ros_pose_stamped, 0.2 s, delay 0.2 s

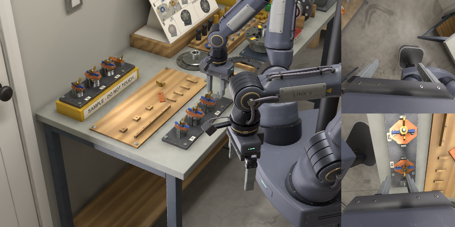R 203 -387 89, 0 0 -100, 73 -69 1, 40. L 342 285 309, 0 0 -100, 0 -100 0, 110. Base. Camera 718 1267 1210, -17 -80 -58, -98 21 -1
right_pose: {position: {x: 0.2027, y: -0.3868, z: 0.0888}, orientation: {x: 0.919, y: 0.395, z: 0.002, w: 0.002}}
right_gripper: {position: 0.0403}
left_pose: {position: {x: 0.3419, y: 0.2851, z: 0.3092}, orientation: {x: 1.000, y: 0.000, z: -0.001, w: 0.000}}
left_gripper: {position: 0.1100}
base: {forward: 0.0000, left: 0.0000, turn_left: 0.000}

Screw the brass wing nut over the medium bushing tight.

right_pose: {position: {x: 0.2133, y: -0.3490, z: 0.0888}, orientation: {x: 0.882, y: 0.471, z: -0.001, w: 0.001}}
right_gripper: {position: 0.0397}
left_pose: {position: {x: 0.3413, y: 0.2852, z: 0.3094}, orientation: {x: 1.000, y: 0.000, z: -0.001, w: 0.000}}
base: {forward: -0.0002, left: -0.0001, turn_left: 0.000}
